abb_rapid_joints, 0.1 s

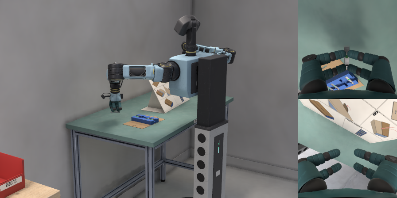R joints 99 92 -85 128 -81 102 -93, 343 -357 1078, 0 0 -100, 65 -76 0, 26, tips 19 -21 109, 19 21 109, -19 21 109, -19 -21 109. L joints 102 60 -118 111 -92 71 18, 441 266 926, 1 1 -100, 85 -52 0, 1, tips 19 7 108, 19 -10 108, -19 -10 108, -19 8 108. Torso joints 738. Base. Camera -1390 2080 1684, 63 -74 -25, -76 -65 -1
T_ROB_R: MoveAbsJ [99.5,92.4,-84.5,128.1,-80.9,102.0,-93.5], vmax, fine, tool0;
T_ROB_R: g_MoveTo 25.8;
T_ROB_R: Set_thumb [18.6,-21.3,109.0];
T_ROB_R: Set_index [18.6,20.7,109.1];
T_ROB_R: Set_middle [-18.6,21.4,109.4];
T_ROB_R: Set_ring [-18.6,-21.2,109.0];
T_ROB_L: MoveAbsJ [101.6,60.5,-118.0,110.9,-92.1,71.4,18.1], vmax, fine, tool0;
T_ROB_L: g_MoveTo 1.4;
T_ROB_L: Set_thumb [18.6,7.4,108.3];
T_ROB_L: Set_index [18.6,-10.1,108.2];
T_ROB_L: Set_middle [-18.6,-10.0,107.9];
T_ROB_L: Set_ring [-18.6,7.7,108.3];
Set_torso [738.1];
Set_base [0.0,0.0,0.0];

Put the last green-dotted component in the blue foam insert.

T_ROB_R: Set_thumb [18.6,-21.3,108.9];
T_ROB_R: Set_index [18.6,20.8,109.1];
T_ROB_R: Set_middle [-18.6,21.7,109.2];
T_ROB_R: Set_ring [-18.6,-21.2,108.9];
T_ROB_L: MoveAbsJ [99.7,56.6,-117.4,120.0,-95.4,70.7,45.9], vmax, fine, tool0;
T_ROB_L: g_MoveTo 0.5;
T_ROB_L: Set_thumb [18.6,1.9,104.3];
T_ROB_L: Set_index [18.6,-0.6,100.6];
T_ROB_L: Set_middle [-18.6,-1.5,101.4];
T_ROB_L: Set_ring [-18.6,-0.8,100.8];
